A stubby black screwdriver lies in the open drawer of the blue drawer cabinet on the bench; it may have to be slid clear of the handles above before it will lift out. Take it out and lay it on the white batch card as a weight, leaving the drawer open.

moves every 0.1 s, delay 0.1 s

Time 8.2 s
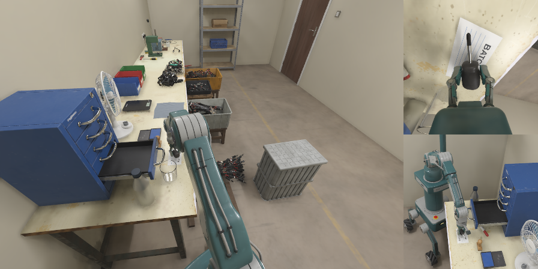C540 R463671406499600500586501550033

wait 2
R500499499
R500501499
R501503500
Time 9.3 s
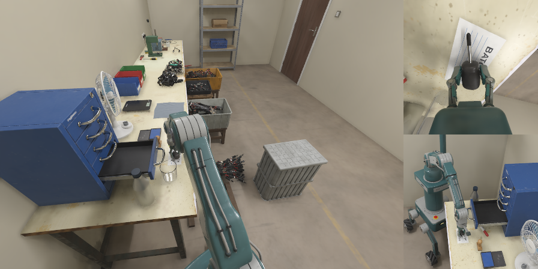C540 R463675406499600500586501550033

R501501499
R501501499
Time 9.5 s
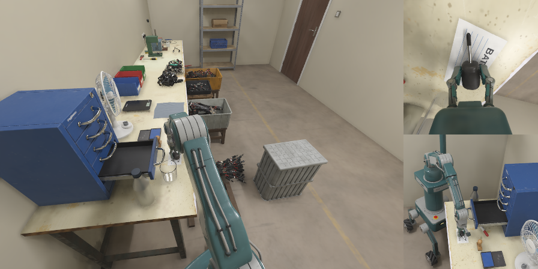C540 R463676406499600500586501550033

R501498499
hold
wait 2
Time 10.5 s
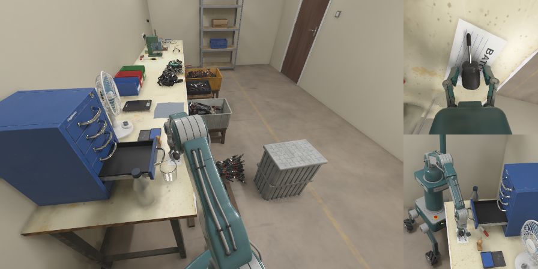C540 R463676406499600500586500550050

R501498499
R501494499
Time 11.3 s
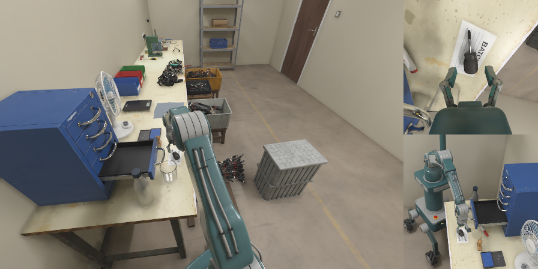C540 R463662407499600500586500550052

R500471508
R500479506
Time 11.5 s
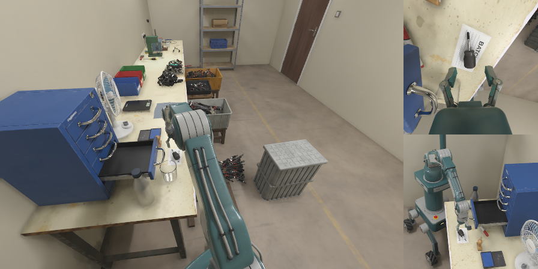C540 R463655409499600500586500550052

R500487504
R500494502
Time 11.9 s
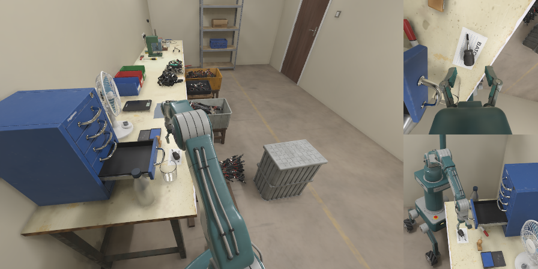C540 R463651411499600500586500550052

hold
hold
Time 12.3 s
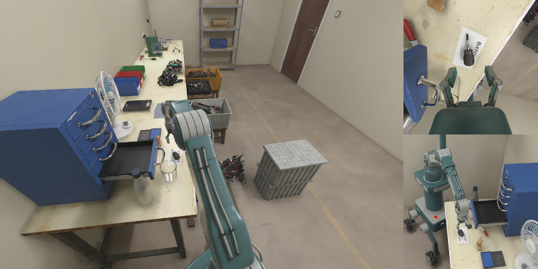C540 R463651411499600500586500550052

hold
hold
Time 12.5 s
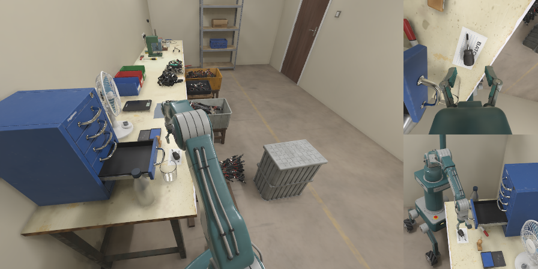C540 R463651411499600500586500550052

done
